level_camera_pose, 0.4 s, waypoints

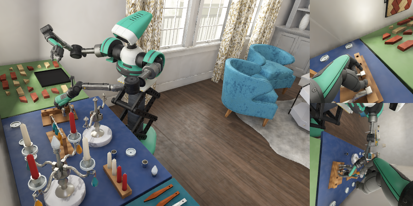R -616 572 1382, -10 77 -63, 98 -2 -18, 14, tips 15 26 124, 15 67 126, 6 43 74, -10 41 66, -21 39 59. L -549 828 1214, -19 92 35, 88 0 47, 19, tips 15 -23 124, 15 -71 125, 6 -44 74, -10 -40 66, -22 -39 59. Base. Camera 891, 5 52 85, 100 -9 0
R346643596490577437598498482014t500500500i500500500m500500500r500500500l500500500 L363707553481592535588500547019t500500500i500500500m500500500r500500500l500500500 B500500500

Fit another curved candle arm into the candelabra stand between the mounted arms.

Ri500499500m500501500 L363707553481592535588500547012t500495500i500504500
